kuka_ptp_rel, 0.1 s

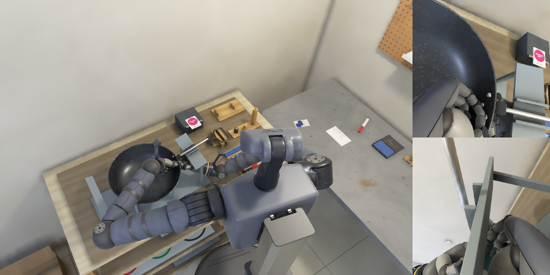R joints 56 10 -111 78 82 46 92, 448 198 177, -21 88 42, 94 30 -17, 0, tips 18 35 106, 19 55 108, 6 44 68, -10 41 60, -21 40 55. L joints 20 72 -36 127 65 -51 108, 446 201 178, 5 -84 -54, -69 -42 59, 0, tips 17 -41 106, 20 -50 107, 6 -45 63, -10 -43 56, -22 -42 51. Torso joints 729. Base. Camera -417 386 1478, 58 -22 -78, -33 -94 2

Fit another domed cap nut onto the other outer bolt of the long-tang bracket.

R: PTP_REL {A1 -0.39, A2 -0.04, A3 0.33, A4 0.13, A5 0.43, A6 0.01, A7 0.03}
